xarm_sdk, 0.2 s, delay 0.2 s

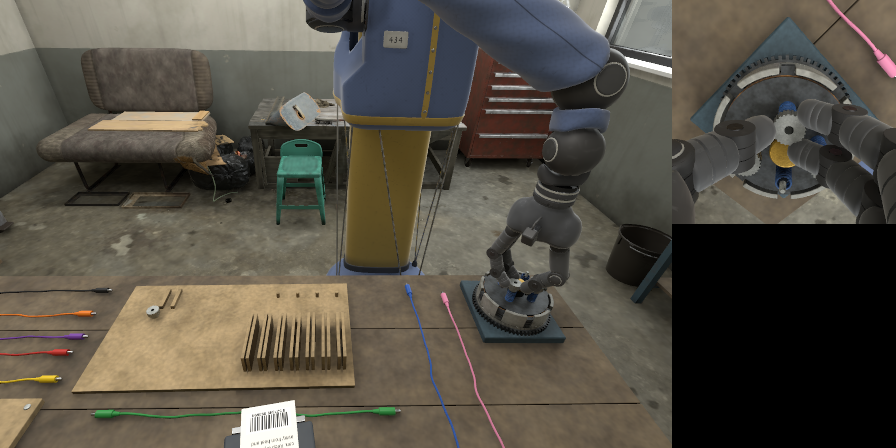R 733 155 118, 1 0 -100, -72 -70 -1, 11, tips 0 -17 176, 15 18 178, -15 14 177. Base. Camera 1228 -191 579, -82 -1 -57, -2 100 1
arm.set_servo_cartesian([733.1, 155.2, 117.8, -179.5, -0.2, -45.7])
arm.set_gripper_position(62)
arm.move_thumb(0.0, -17.5, 176.0)
arm.move_index(15.2, 18.4, 177.6)
arm.move_middle(-15.2, 13.8, 177.0)
base.move(0.0, 0.0, 0.0)

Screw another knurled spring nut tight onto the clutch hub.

arm.set_servo_cartesian([734.9, 152.1, 116.7, -179.4, -0.1, -93.6])
arm.set_gripper_position(0)
arm.move_thumb(0.0, -10.5, 174.0)
arm.move_index(15.2, 12.2, 175.7)
arm.move_middle(-15.2, 10.0, 175.8)
